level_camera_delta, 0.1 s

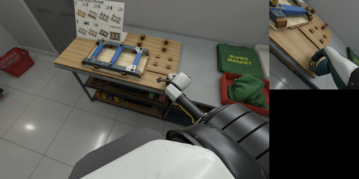R 220 671 453, 0 100 0, 11 0 99, 8, tips 15 35 124, 24 58 125, 6 58 125, -10 41 59, -21 40 53. Base. Head -26 57. Camera 709, 0 84 54, 100 0 0

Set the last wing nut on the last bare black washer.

R500498500500500500492t502515495i498493498m500493497r500501499l500501499 B500500500
